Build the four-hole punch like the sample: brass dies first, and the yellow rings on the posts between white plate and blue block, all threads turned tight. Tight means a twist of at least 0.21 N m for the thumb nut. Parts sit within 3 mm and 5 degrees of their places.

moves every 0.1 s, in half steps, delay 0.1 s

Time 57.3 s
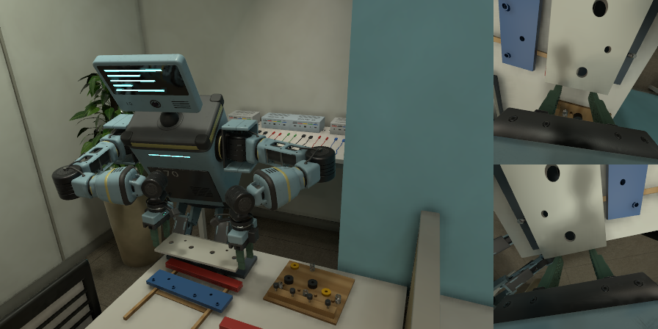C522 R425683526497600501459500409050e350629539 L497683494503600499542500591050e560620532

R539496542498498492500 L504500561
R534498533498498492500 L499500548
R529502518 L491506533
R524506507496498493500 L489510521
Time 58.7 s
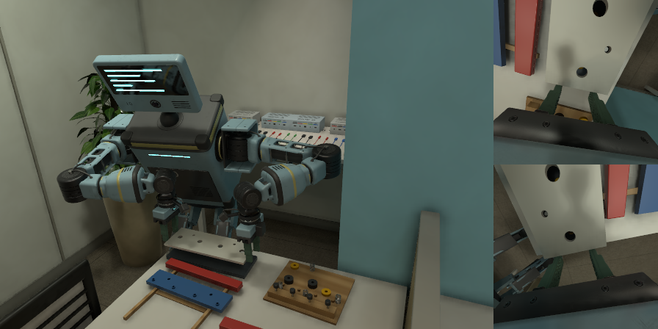C522 R430686536497600502460500408050e354632538 L501686505503600499541500591050e567621542

R517504494 L481508508
R519506494 L481510508
R519506494 L483510508
R519504494 L481510508
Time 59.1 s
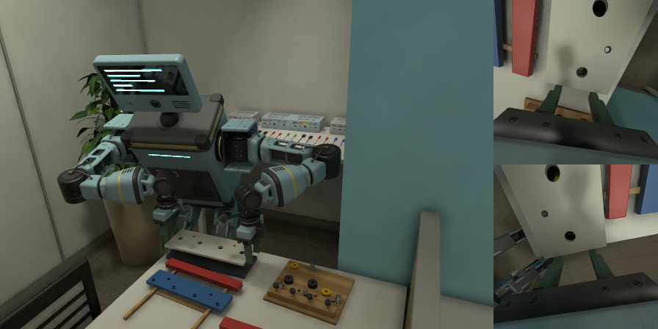C522 R430687536497600502460500408050e354632538 L501688505502600499541500591050e567622542

R517504494 L481508508
R517506494 L481508508
R517506494496498493500 L481508508
L481506508
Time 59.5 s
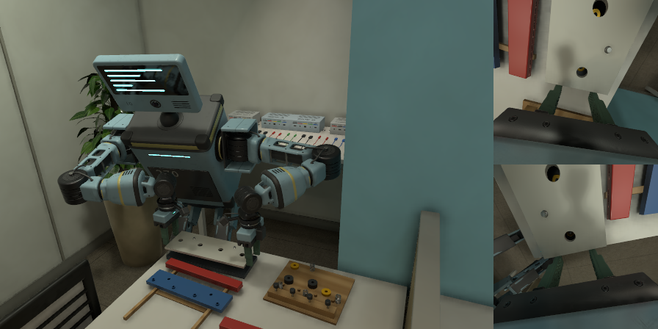C522 R430689536497600502460500408050e354634539 L501690505502600499541500591050e567622541

hold
hold
hold
R519498495 L481494508
R519494495 L481488508
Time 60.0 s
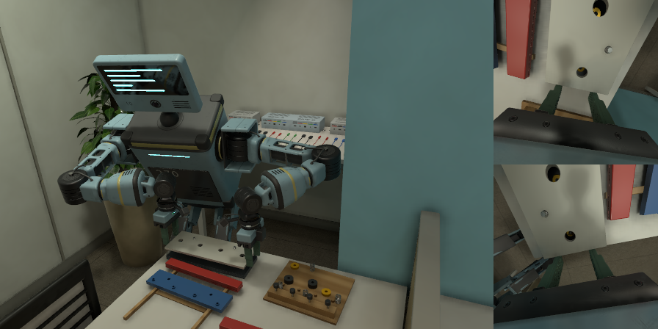C522 R430689536497600502460501408050e354634539 L501691505502600499541500591050e567622541

R519488494 L481486508
R517484494 L481486508
R517484494 L481486508e497490495
R517486494 L481486508
